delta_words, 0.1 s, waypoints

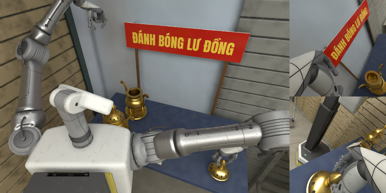R 379 845 496, 0 100 0, -100 0 1, 27, tips 15 28 134, 26 72 136, 7 72 135, -11 47 60. L -269 298 999, 0 100 0, -80 0 -60, 15, tips 16 -28 122, 18 -73 123, 7 -47 80, -11 -43 71. Base. Camera 944, -2 62 78, 100 3 0

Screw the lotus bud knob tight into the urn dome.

R down 2 cw 39 close 14t501512497i499494498m500496499r500500500 L right 0 cw 1 open 1t500500500i500499500m500500500r500500500 B501501500
